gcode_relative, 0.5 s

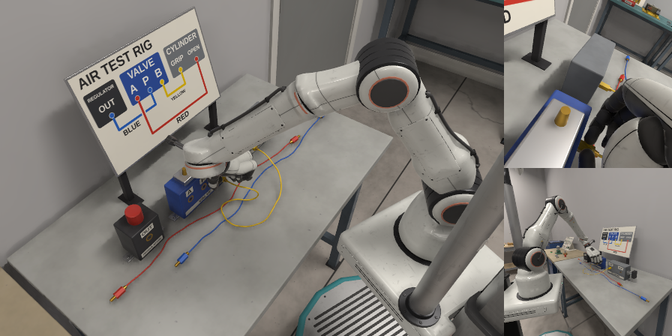R 509 346 54, 19 8 -98, 38 -92 0, 0, tips 23 50 155, 26 79 157, 9 62 101, -14 58 90, -31 56 81. Base. Camera -209 670 957, 58 -34 -74, -51 -86 0

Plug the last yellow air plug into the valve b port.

G91 G1 X7.4 Y3.6 Z-0.3 A0.0 B0.0 C0.0 S0.4
M100 (thumb) 1.0 6.5 -3.8
M100 (index) 0.0 -4.7 -1.6
M100 (middle) 0.1 0.1 -3.0
M100 (ring) -0.8 0.6 -3.6
M100 (little) -0.2 1.1 -4.0
M100 (base) -0.3 -0.1 0.0
